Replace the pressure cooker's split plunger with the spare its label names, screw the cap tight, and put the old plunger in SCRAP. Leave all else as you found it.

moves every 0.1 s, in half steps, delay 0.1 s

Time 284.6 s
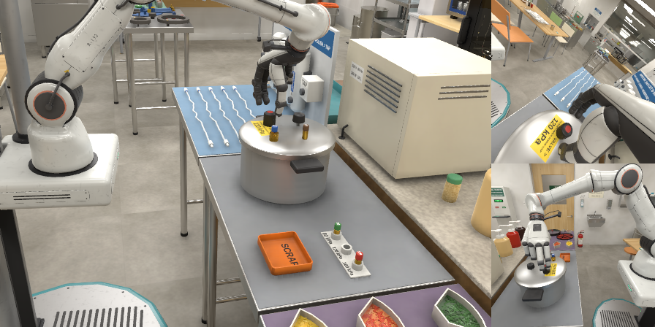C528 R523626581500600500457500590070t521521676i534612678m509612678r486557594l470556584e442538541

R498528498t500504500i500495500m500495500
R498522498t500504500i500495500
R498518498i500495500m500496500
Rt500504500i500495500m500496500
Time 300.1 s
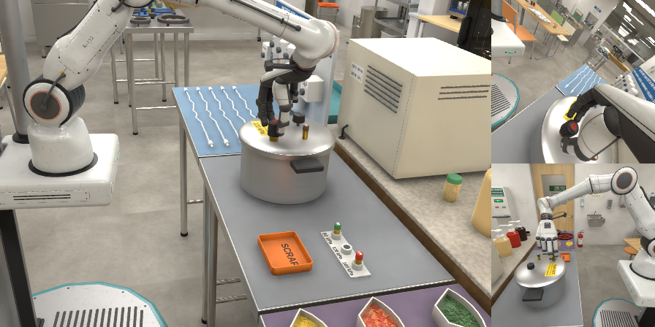C528 R524630555501600500457500590046t521533677i534600678m509600678r486557594l470556584e443539532

hold
hold
Rt500506500i500495500m500495500
hold
Rt500506500i500494500m500495500
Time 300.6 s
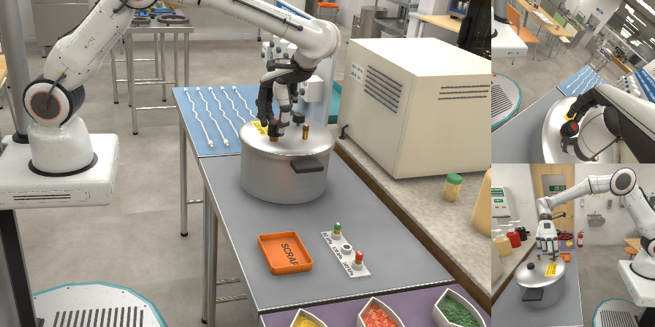C528 R524630555500600499456501590040t521536677i534597678m509598678r486557594l470556584e443539532

Rt500505500i500494500m500495500
Rt500501500i500494500m500495500
Ri500494500m500495500
Ri500494500m500495500
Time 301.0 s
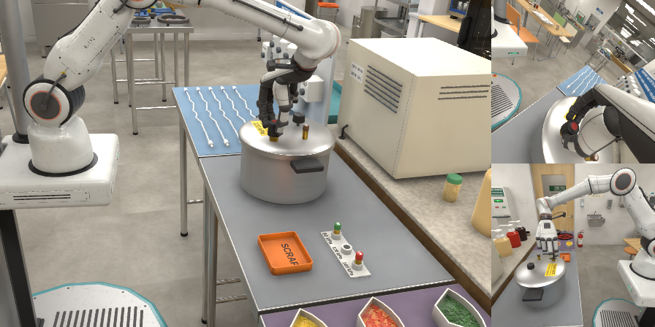C528 R524630555500600499456501590030t521539677i534590678m509592678r486557594l470556584e443539532

Rt500503499i500499499m500499499
Rt501513497i499496498m500496498r500501498l500500499
Rt502522494i498492497m500492496r500500496l501500496
Rt502527492i498488496m499488495r500500496
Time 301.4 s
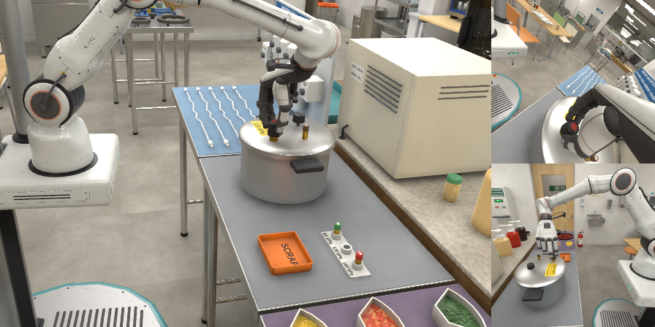C528 R524630555500600499456501590028t521540677i534588678m509590678r486557593l470556584e443539532

Rr500500496l501501496
R498498500502512500500r500500496l501501496
R498498500502530500500r500500496
R498496500500552500500m500489496r499501496l500501497
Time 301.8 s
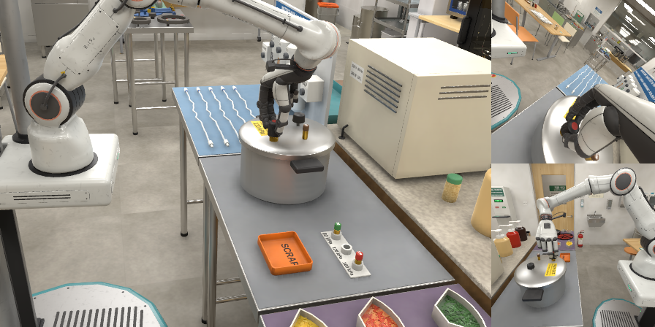C528 R524630555500600500463500593026t521542676i534587678m508590677r486557587l470557578e441537531

R500496502500576500500r499501496l500501497
R500496502502590498500
R500496500502594498500r500501497l500501497
R500496500501592496500
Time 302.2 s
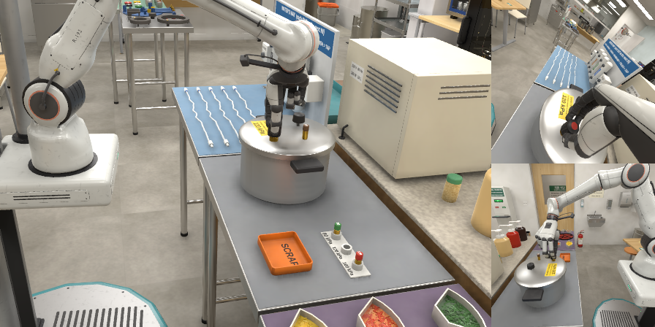C528 R524630555498600499511501599026t522542676i534587677m509589677r486558583l470558575e430530530

R500496500501584496500
R500496500499574496500r500502498l500501499
R502496500499562496500
R502496500499550496500
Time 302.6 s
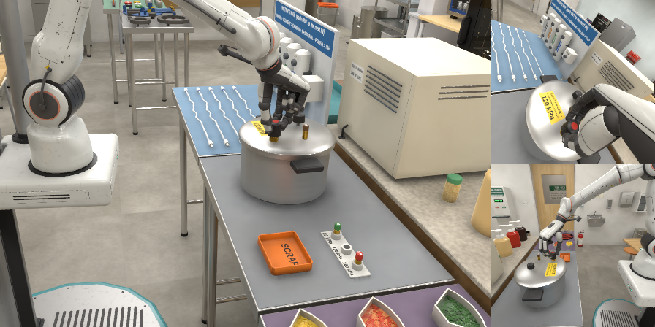C528 R524630556498600500569501572026t522542676i534587678m509589677r486559581l469559573e412523532

R502496500500544498500r499502499
R502496500498544498500
R502496500498540498500
R502496500500534498500
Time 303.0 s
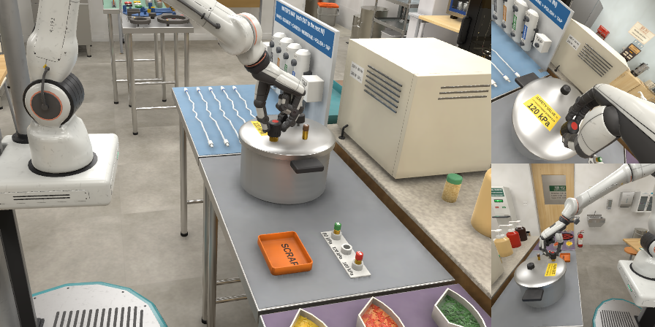C528 R525630556499600500592501538026t522541676i534587677m509589678r486561579l469560572e403520534

R502496500500532498500
R502496500498532498500
R502496500498532498500
R502496498498532500500
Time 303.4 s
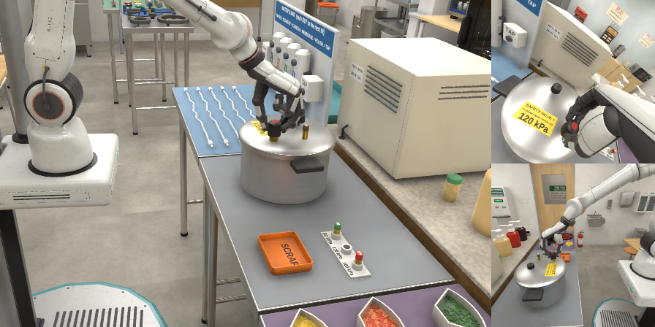C528 R525630556499600501599501517026t521541676i534587677m509589678r486561579l469560572e401520535

R502498498498534500500
R502498500498534500500
R502496498498534500500
R502498498498534500500
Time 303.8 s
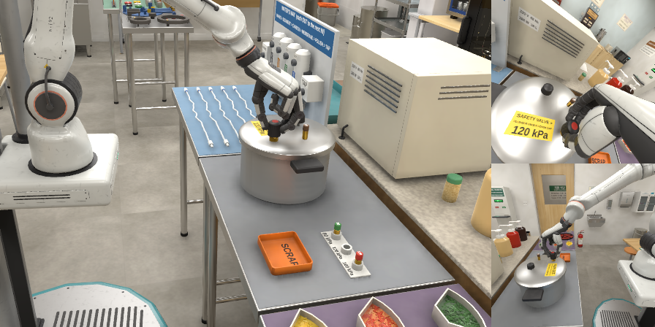C528 R525630556499600501599501488026t521542676i534587677m509590678r486561579l469560572e400520536

R502498498498538498500
R502498498498550500500
R502498498498566500500
R502498498498578500500
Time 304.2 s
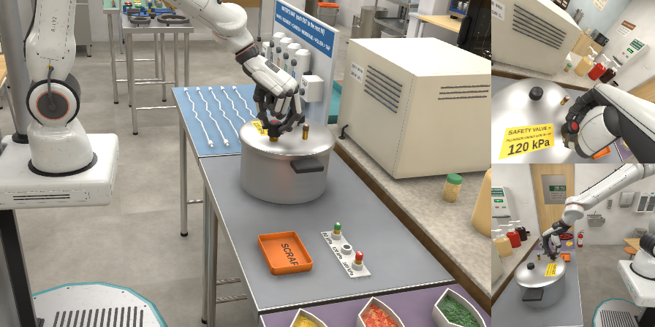C528 R525630556500600502589501455026t521542676i534587677m509590678r486561579l469560572e404521539

R501498496498588502500
R501498496498594502500
R501498496497596503500
R501498496499596504500
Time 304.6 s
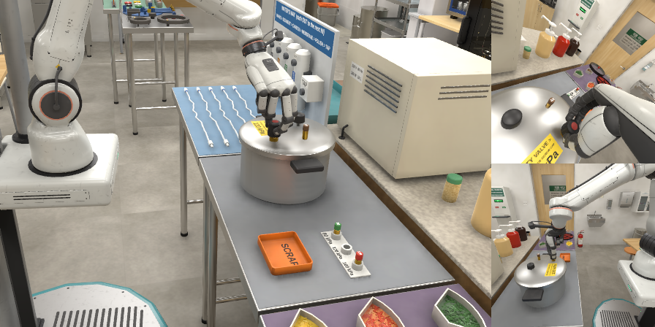C528 R525630555501600502550501413026t521542676i534587677m509590678r486561579l469560572e415524545

R499498496501596504500
R499498494501594504500
R497498497499596504500
R497498497501596504500t504525493
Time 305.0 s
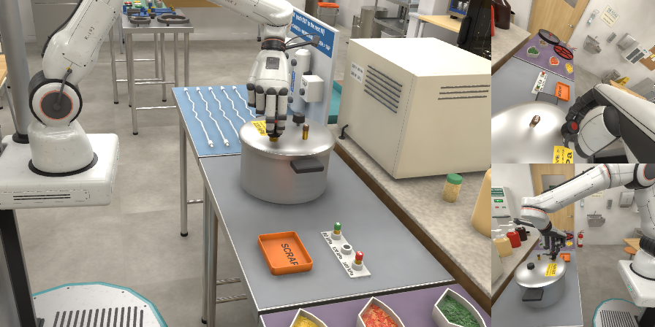C528 R525630555501600500470501405026t520541676i534587677m509590678r486561579l469560572e439538553

R497500497502596502500
R495498497502594502500
R495498497502596502500
R498500498502588502500
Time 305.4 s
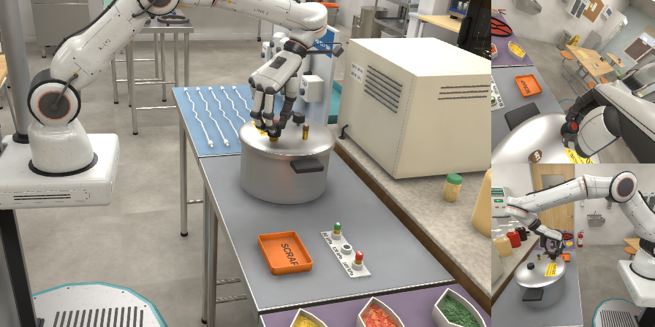C528 R525630555501600499414501448026t521542677i534587677m509589678r486561579l469560572e452549550

R498498498502570502500
R498498498504548501500
R496498499504526501500
R498498498502512502500
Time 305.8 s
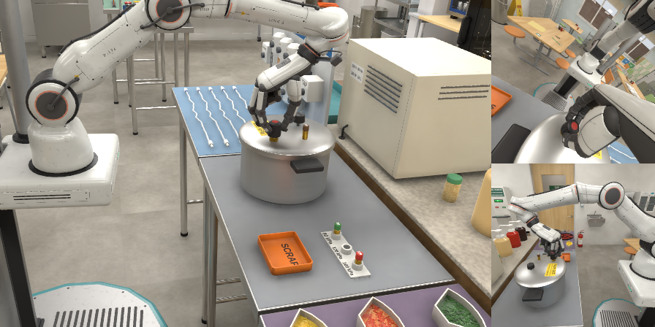C528 R525630555500600499400500492026t521542677i534587677m509589678r486561579l469560572e456553545

hold
hold
Rt503521494i498490497m500490496
R496498499500498500500t501509498i499496499m500496499
R496498499500494500500t500499500i500501500m500501500
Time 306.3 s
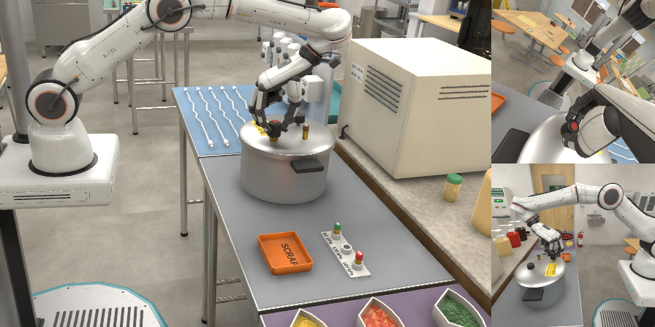C528 R525630555500600500400500495026t522542677i534587678m509590678r486561579l469560572e456553545

R498498498500490500500t500499500
R498498498500476500500t500499500i500502500m500502500
R498500500500458498500t500499500i500502500m500502500
R498500500500434498500t499496500i500505500m500505500r500500501l500500501
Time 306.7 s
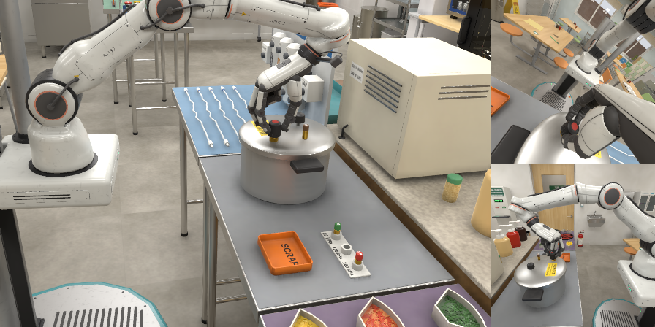C528 R525630555500600500402500481031t522539677i534590678m509592678r485561579l469560572e455552547

R500498500498416500500t499492500i500509500m500510500r500499502l500500504
R500496500498406500500t499494500i500508500m500507500r500497508l501497507
R498496500498406498500r500498505l502495506
R498496500498406498500t500500499i499502500r500498509l501497506
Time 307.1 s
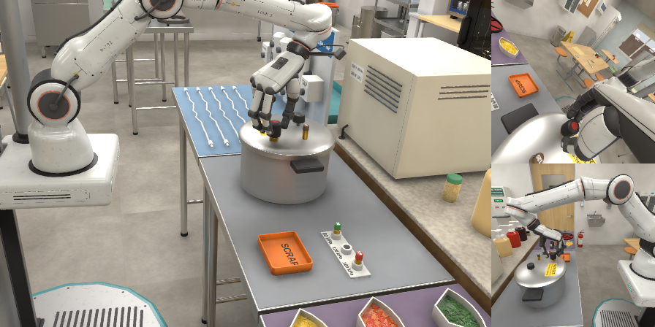C528 R525630555500600501433500426046t521532677i534599678m509600678r486559585l469557578e445543553

R498498500498406498500t500501500r500499507l501499505
R500498500500406498500r500499506
R498496500500406498500l501500502
R498494500499408496500
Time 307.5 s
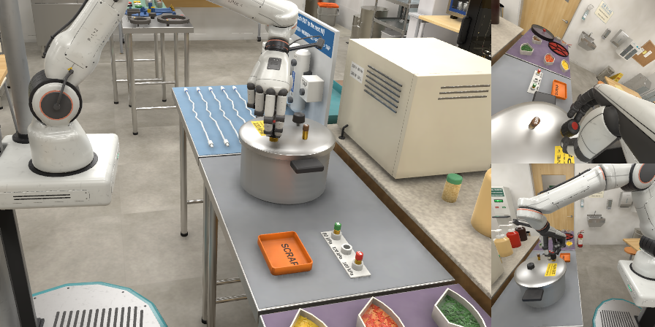C528 R525630555499600501490501400046t521533677i533600678m509600678r486557592l470555584e432533552

R498496500499406496500r500500501
R496496501500406498500
R496496499500408498500
R496496499501412496500
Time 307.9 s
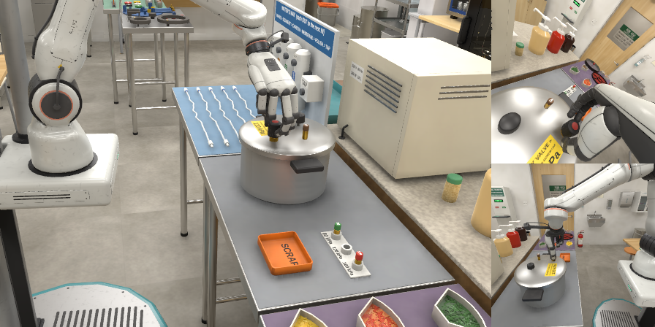C528 R525630556498600500558501419046t521533677i533600678m509600678r486557594l470555584e414524545

R496496499503418495500
R498496498502432498500
R499496496502450498500
R500496498502462498500
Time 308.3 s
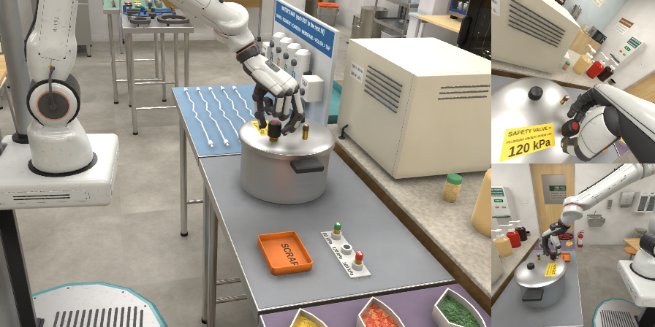C528 R525630556499600499596501472046t521533677i533600678m509600678r486557594l470555584e402520537

R497496497502466498500
R498498498502466500500
R499498496502466500500
R499498496502468500500
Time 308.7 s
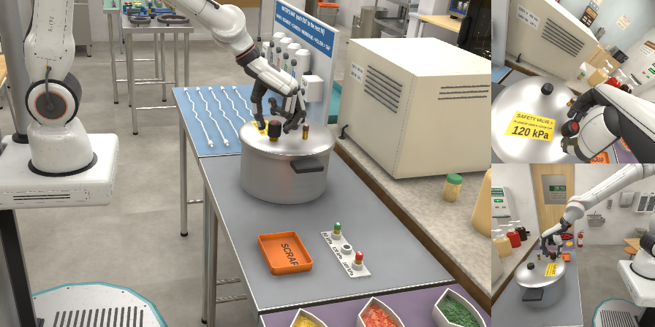C528 R524630556499600499600501500046t521533677i533600678m509600678r486557594l470555584e400520536

R500498498502468500500
R500498498502468500500
R499498496502470500500
R498498498502468500500
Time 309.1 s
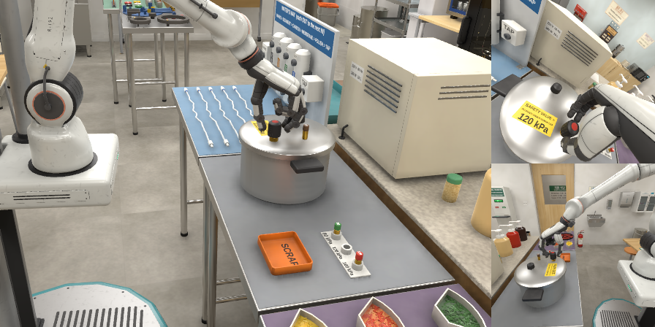C528 R525630556499600499597501524046t521533677i533600678m509600678r486557594l470555584e401520535

R498498498502464500500
R500498498502460500500
R500498498502458502500
R500498498502458502500
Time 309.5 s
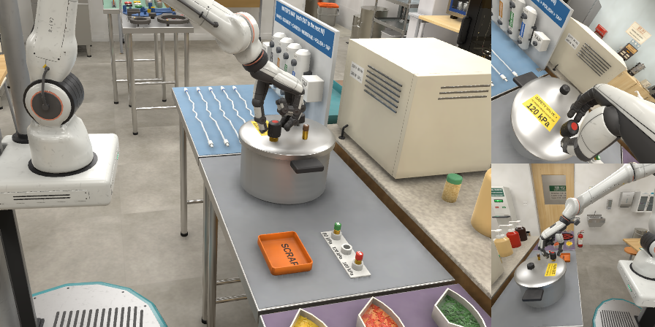C528 R524630556500600499588501548046t521533677i533600678m509600678r486557594l470555584e404521534

R498500500502450500500
R498500498500436500500
R497500497500426502500
R497500497500416502500
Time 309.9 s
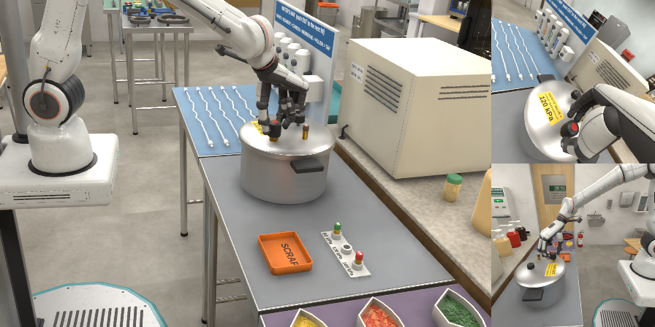C528 R524630556501600499556501583046t521533677i533600678m509600678r486557594l470555584e417524532

R497500497500410502500
R498500498501408504500
R500502498499410504500
R500502498499426504500
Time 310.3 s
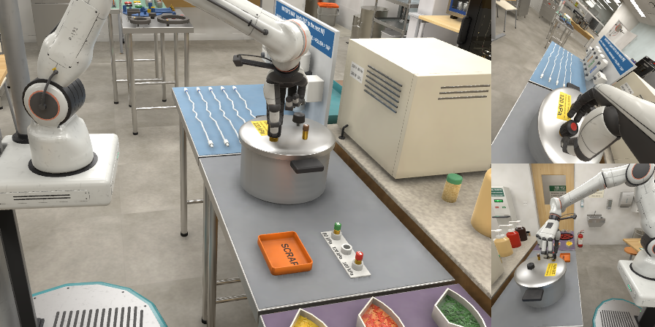C528 R524630556502600500492500600046t521533677i533600678m509600678r486557594l470555584e435533530

R498500498499448504500
R495500497499470504500
R498500498499486504500
R498500498498494502500
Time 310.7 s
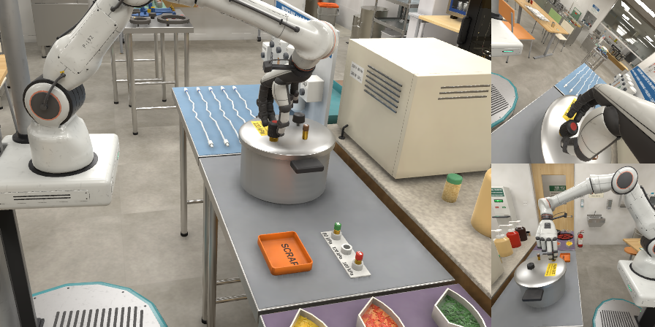C528 R524630555501600500459500591046t521533677i533600678m509600678r486557594l470555584e442538531

hold
hold
hold
Rt500504500i500498500m500497500
Rt500506500i500496500m500495500
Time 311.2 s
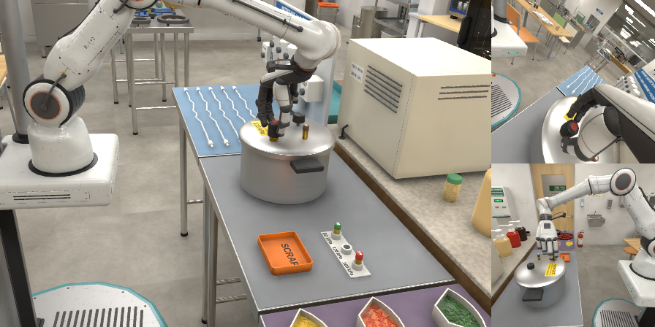C528 R524630555500600500456500590046t521533677i533600678m509600678r486557594l470555584e443539532

Rt500506500m500495500
Rt500505500i500496500m500495500
Rt500501500i500496500m500495500
Ri500496500m500495500
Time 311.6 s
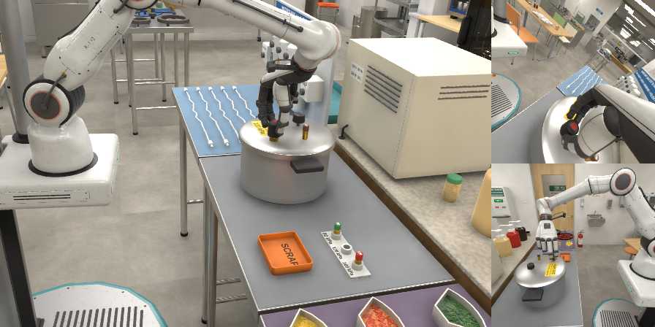C528 R524630555500600500456500590034t521539677i533595678m509594678r486557594l470555584e443539532

Rt500500499i500496500m500495500
Ri500496500m500495500
Ri500496500m500500499
Ri500496500m500501499
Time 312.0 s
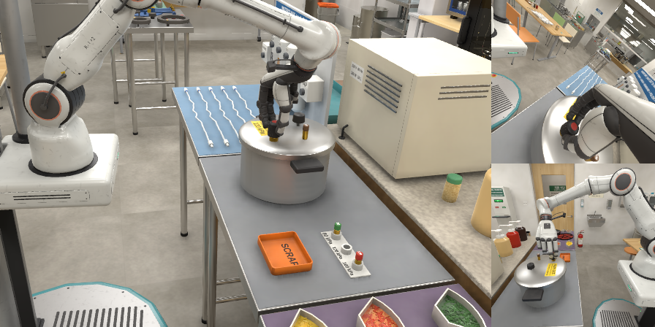C528 R524630555500600500456500590031t521538677i533590678m509589679r486557594l470555584e443539532

Rt500501500i500501500m500499499
Rt501510498i499497499m500494499r500500498l500500499
Rt502517496i499493497m500490497r500500496l501500496
Rt502518496i499492498r500500496l501501496
R498498498500504500500i499492498m500491497r500500496l501501496
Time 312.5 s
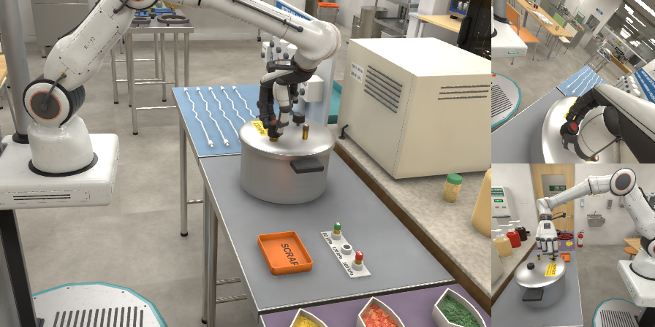C528 R524630555500600500456500590027t521540676i533588677m509589678r486557590l470556581e443539532

R498498498500520500500t501517496m500490497r500500496l501501496
R498498500500540500500t501518495i499491497m499489496r500501496
R500498500500566500500t502521494i499490497m499488495r500501496l500501497
R500498500502586500500t502524493i498489497m499487495r500501496l500501497
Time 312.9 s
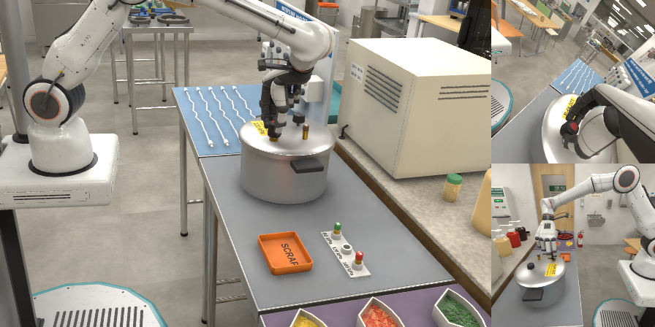C528 R524630556499600499477501597027t522540676i534588678m509588678r486557586l470557577e440536531

R500498498502594498500r500501496l500501497
R500496498501594496500r499501496l500501497
R500496500499588496500r499501497l500501498
R500498498499580496500
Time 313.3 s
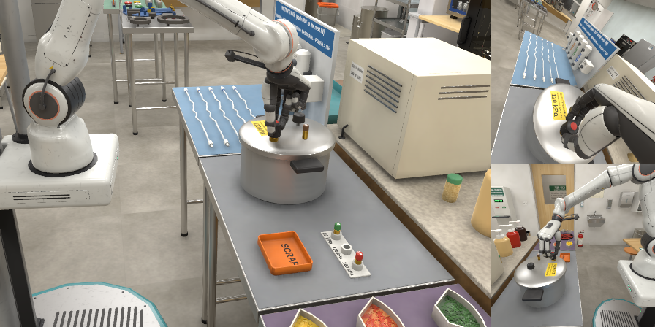C528 R525630556498600500545501589026t522540676i534588678m509588678r486558581l469558573e423526531

R500496498499570496500t500524493r500502499l500501499
R500496498499556496500
R500498498500548498500
R500498498500544498500
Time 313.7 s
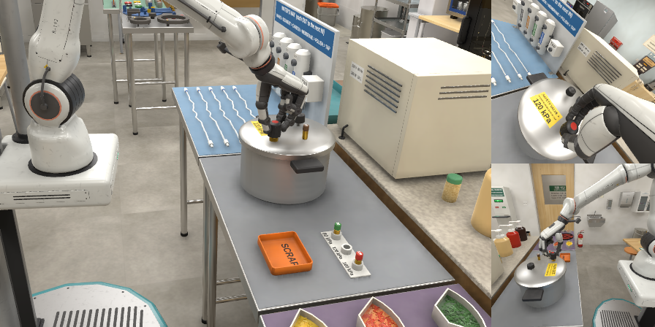C528 R525630556499600501585501553026t522540676i533588678m509588678r486560580l469559572e407521534

R500498498498542498500
R500498498498538498500
R500498498500534498500
R500498498500532500500
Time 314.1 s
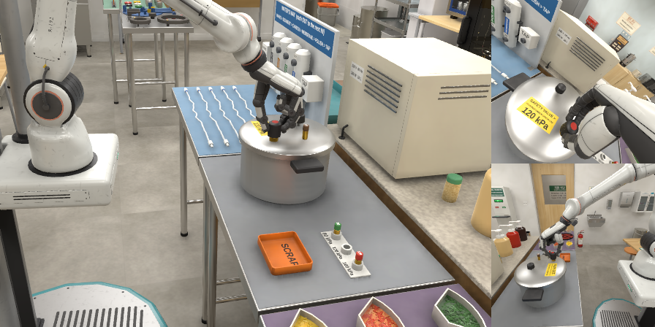C528 R525630555500600500596500527026t522540676i533588678m509588678r486560580l469559572e402520535

R500498498500532500500
R500498500500532500500
R500498500500532500500
R500498498500536500500
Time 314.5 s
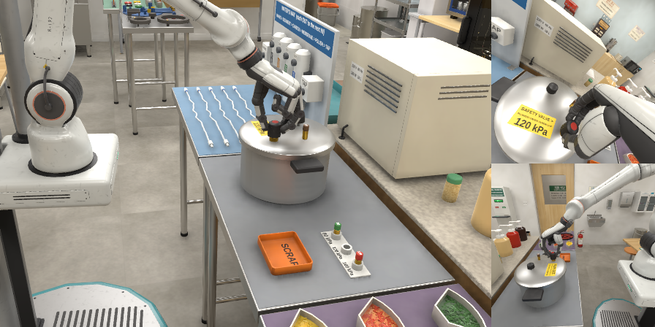C528 R525630555500600501600500506026t522540676i533587678m508588678r486560580l469559572e400520535

R500498498498536500500
R500498498498536500500
R500498498500536500500
R500498498500542500500t499524493r499501499
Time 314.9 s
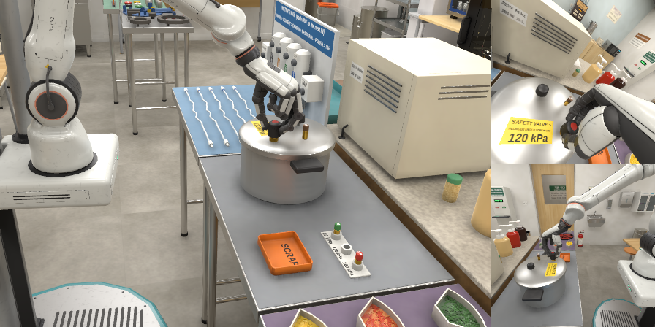C528 R525630555500600500598500479026t522540676i533587678m508588678r486560580l469559572e401520537

R500498498500558502500
R500498498500572502500
R500500498498584502500
R499500496498590502500
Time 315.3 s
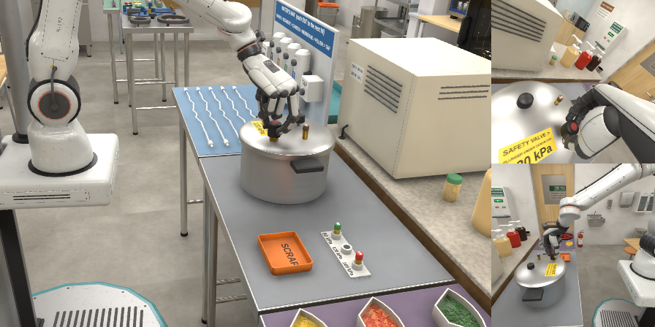C528 R525630555500600501578500437026t520540676i533587678m508588678r485561579l469559572e406521540

R497500497498596502500
R497500497501596504500
R498500498501596504500
R496500499501598504500t503524493i499491497
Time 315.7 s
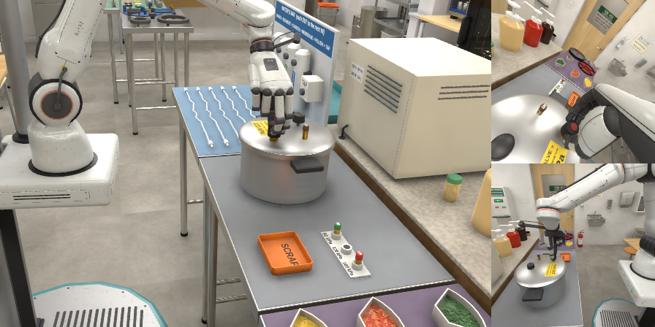C528 R525630555501600500508500400026t519540676i533587678m508588678r485561579l469559572e427530550

R496500499501596504500
R496500499503596503500
R496500499503596503500
R496500499502596502500
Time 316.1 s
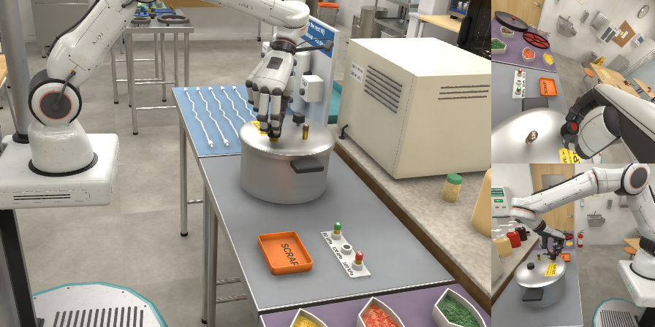C528 R525630555501600499447500415026t520540676i534587678m508588678r485561579l469559572e440539553

R496500501504596501500
R496500501506596501500
R498500500504580501500
R498500500504560501500
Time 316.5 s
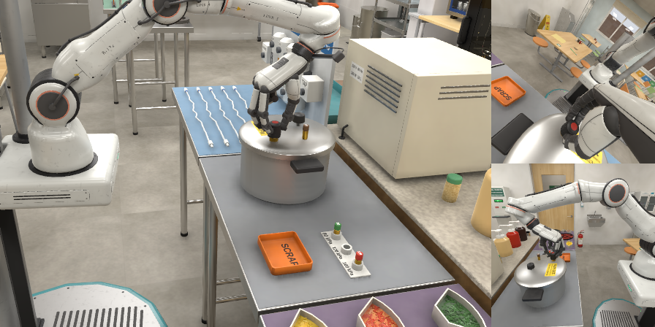C528 R525630555501600498405500470026t520540676i534587678m508588678r485561579l469559572e453550549

R498500500504538501500
R498498500504520501500
R498498500504508499500
hold
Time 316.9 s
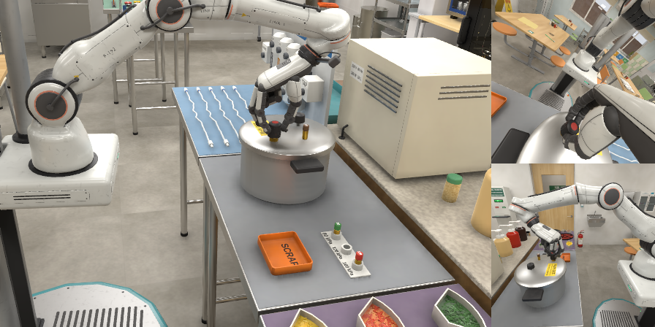C528 R525630555500600499400500495026t520540676i534587678m508588678r485561579l469559572e456553545

hold
hold
hold
Rt503524493m500487494
R498498502
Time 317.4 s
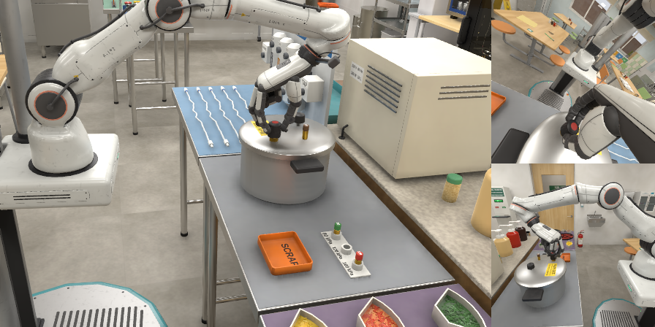C528 R525630555500600500400500495026t521540676i534587678m509588678r485561579l469559572e456553545

hold
hold
Rt502521494i498491497m499489495
R498498500500498500500t501510498i499496499m500495498
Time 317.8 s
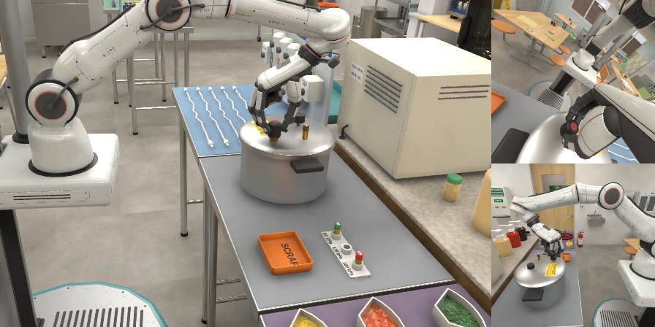C528 R525630555500600499400500495026t522540676i534587678m509588678r485561579l469559572e456553545

R498498500500496500500t500499500i500501500m501500500
R498498500502490500500m500501500
R498500498502476500500t499498500i500501500m500502500
R500500498500458500500t499498500i500502500m500502500
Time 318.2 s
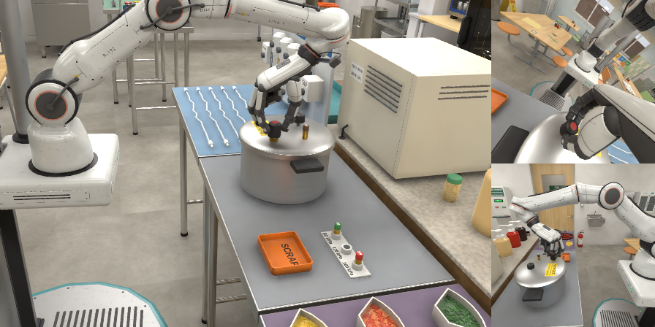C528 R525630555500600501401500485030t522538677i534589678m509590678r485561579l469559572e455552546

R500498498498436498500t499496500i500504500m500504500
R498498498498414498500t500493500i500511500m500511500r500498506l501498505
R498498498498408500500t500496500m500512500r500498505l500498504
R500498498498406500500i499506500m500506500r500498510l501497508
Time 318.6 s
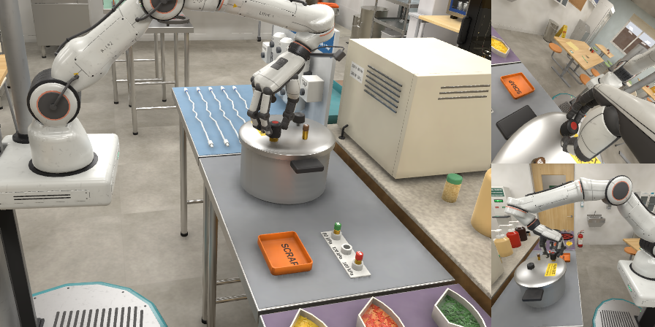C528 R525631555500600501421501439044t522533677i534597678m509598678r485559583l469558575e451548551

R500498498498406498500l501499505
R498496498497406497500m500498500r500500505l501500504
R498496500498408498500r500500503l501500502
R500496500500406498500r500500503l500500502
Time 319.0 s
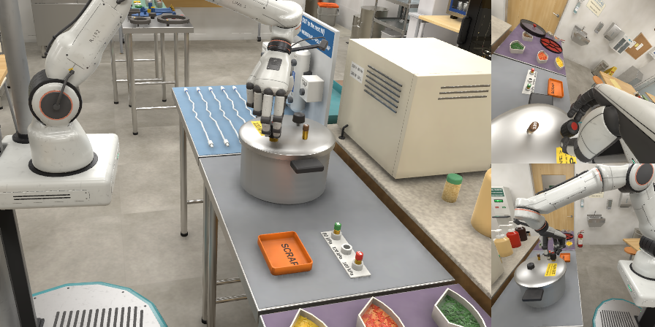C528 R525631555500600500481500402047t522532677i533601678m509601678r485558590l469557581e437536553

R500496498500408498500l500500502
R498496498499406496500r500499502l501500502
R498498500499404496500
R496498501502406498500l501499501
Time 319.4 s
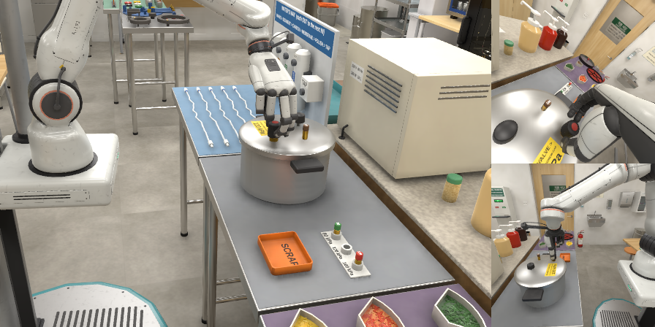C528 R526631555499600500559500419047t522532677i533601678m509600678r486557594l470556584e414524545

R496496499502414498500
R498496498501418496500
R498496498501432496500
R498496498502452498500
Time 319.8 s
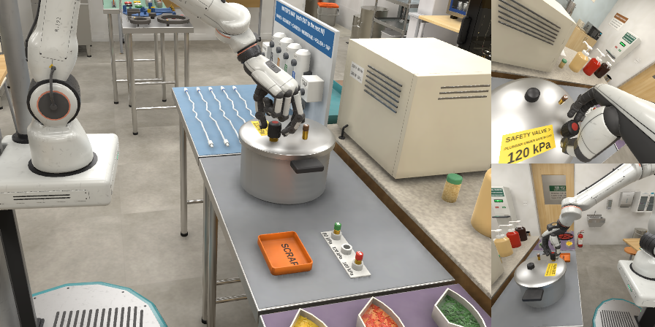C528 R525631556499600499595501467047t522532677i533601678m509600678r486557594l470555584e403520538

R498496498502462500500
R499498496502464500500
R499498496502464498500
R500498498502466498500
